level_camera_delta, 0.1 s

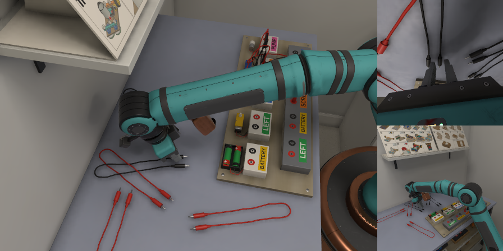R -35 822 559, 35 93 14, -37 0 93, 22. Camera 852, 0 78 63, 100 0 0

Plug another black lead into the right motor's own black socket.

R504514502500501500500
